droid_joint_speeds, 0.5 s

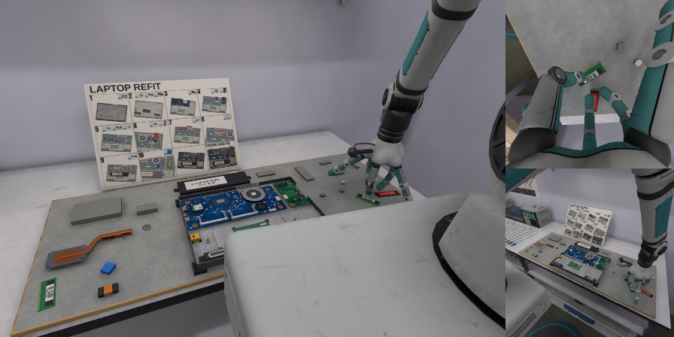R joints 32 51 98 1 31 22, 521 -288 59, 0 0 -100, 58 -81 0, 32, tips 0 -24 147, 112 -36 129, 14 20 147, -14 19 147, -108 -35 133. Torso joints 778. Base. Camera -2 248 501, 81 -27 -52, -29 -96 5

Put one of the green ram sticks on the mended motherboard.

[0.00, 0.01, 0.00, 0.00, -0.01, 0.01, 0.80, 0.000, 0.000, 0.000, 0.000, 0.000, 0.000, 0.000, 0.000, 0.000, 0.000, 0.000, 0.000, 0.000, 0.000, 0.000, 0.000, 0.000, 0.000, 0.000]
